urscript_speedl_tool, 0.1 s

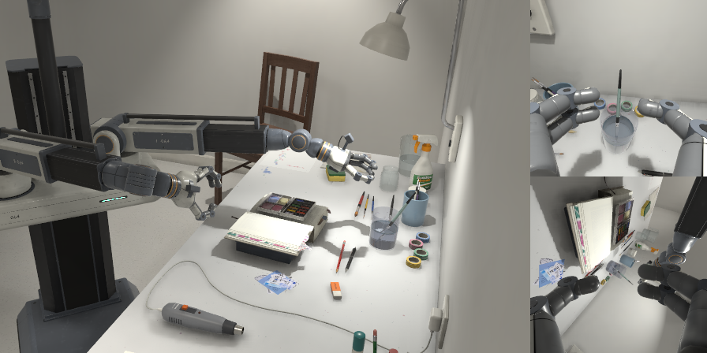R -111 636 1219, 65 46 61, 7 -83 56, 40, tips 0 -29 129, 12 28 130, -12 28 131. L 343 646 1394, 91 32 -26, -27 -1 -96, 40, tips 0 29 129, 12 -28 130, -12 -28 130. Camera 872, 1 43 90, 100 -3 0

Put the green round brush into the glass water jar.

speedl(in_tool([0.000, 0.000, 0.000, 0.00, 0.00, 0.00]), a=5) # right
rq_move(173) # right
set_thumb([0.000, 0.000, 0.000]) # right
set_index([0.000, 0.000, 0.000]) # right
set_middle([0.000, 0.000, 0.000]) # right
speedl(in_tool([0.022, -0.001, -0.032, 0.00, 0.00, 0.00]), a=5) # left
rq_move(173) # left
set_thumb([0.000, 0.000, 0.000]) # left
set_index([0.000, 0.000, 0.000]) # left
set_middle([0.000, 0.000, 0.000]) # left
